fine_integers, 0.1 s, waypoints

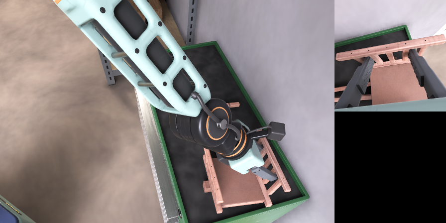R 496 -625 97, 35 -59 -72, -79 -61 11, 58. Camera 202 -554 584, 51 30 -81, 51 -86 -1
49553,-62505,9717,23426,-10908,8557,5768

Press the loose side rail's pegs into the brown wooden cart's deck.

49519,-62618,8501,23448,-10910,8613,4832
